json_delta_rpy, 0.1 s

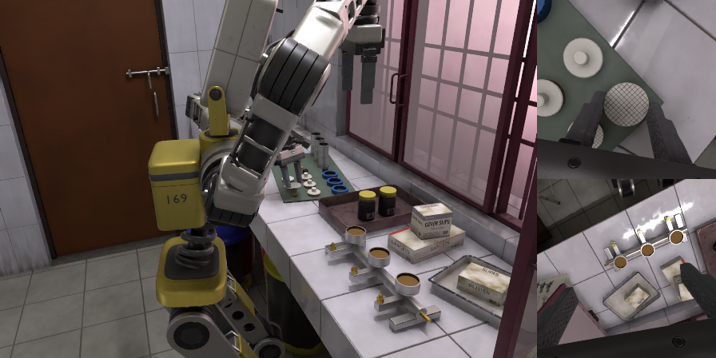R 303 -157 1324, 0 0 -100, 0 100 0, 110. L 276 407 889, 14 -20 -97, -83 -55 -1, 45. Base. Camera 40 -963 1506, 10 91 -40, 99 -12 -4

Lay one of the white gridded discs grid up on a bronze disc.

{"left": {"position": {"x": 3.0, "y": -12.2, "z": 19.0}, "grip": 0.37}}
